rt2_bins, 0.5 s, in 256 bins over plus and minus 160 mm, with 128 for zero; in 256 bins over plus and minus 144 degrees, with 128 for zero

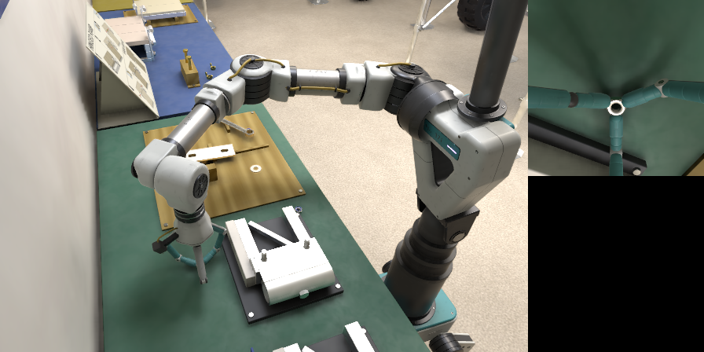R 654 -16 -21, 0 0 -100, 0 -100 0, 14, tips 0 -13 166, 12 7 167, -12 7 167. Base. Camera 658 509 730, -21 -72 -66, -96 28 0

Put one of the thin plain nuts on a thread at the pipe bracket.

0 114 132 203 128 128 148 255 128 128 128 128 128 128 128 128 128 128 128 128
